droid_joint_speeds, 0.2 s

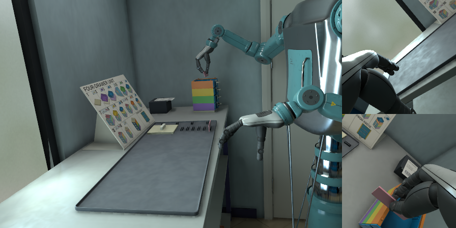R joints 9 65 27 102 61 -95 15, 409 -550 1034, -14 5 -99, 94 -29 -15, 0, tips 15 41 124, 22 54 125, 3 54 125. L joints -22 20 -5 141 -7 -51 24, 388 243 883, 42 0 -91, -91 0 -42, 96, tips 15 12 123, 21 -106 124, 4 -106 125. Torso joints 316. Base. Camera 532 989 1184, 6 -97 -23, -99 -3 -9

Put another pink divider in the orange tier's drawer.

[-0.09, 0.02, 0.16, -0.64, -0.03, 0.18, -0.56, 1.00, 0.000, 0.000, 0.000, 0.000, 0.000, 0.000, 0.000, 0.000, 0.000, 0.00, 0.00, 0.00, 0.00, 0.00, 0.00, 0.00, 0.00, 0.000, 0.000, 0.000, 0.000, 0.000, 0.000, 0.000, 0.000, 0.000, 0.000, 0.000, 0.000, 0.00]
